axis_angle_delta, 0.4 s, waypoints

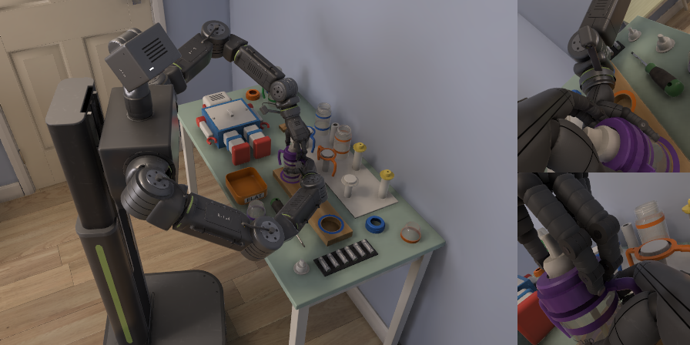R 482 180 72, -59 68 -42, 76 66 0, 50, tips 13 6 104, 18 68 105, 4 70 106, -10 68 102, -23 65 92. L 483 181 131, 0 2 -100, -40 91 2, 53, tips 13 -5 105, 20 -71 105, 5 -70 105, -8 -34 48, -18 -34 44. Base. Camera 241 -1026 1147, 8 74 -67, 99 -10 0

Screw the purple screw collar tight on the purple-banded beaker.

right position: 0.2 -0.2 0.1; rotation: -0.22 0.97 0.03 0.1; gripper: 3.6; thumb: 0.0 2.8 -0.4; index: -0.1 -1.5 -0.2; middle: 0.0 -1.0 -0.1; ring: 0.0 -0.5 -0.1; little: 0.0 0.0 0.0
left position: -0.1 -0.2 0.0; rotation: -0.02 0.00 -1.00 50.6; gripper: 3.9; thumb: -0.1 -0.5 0.0; index: 0.0 0.4 0.0; middle: 0.0 0.4 -0.1; ring: 0.0 0.0 0.0; little: 0.0 0.0 0.0
base: 0.0 0.0 0.0
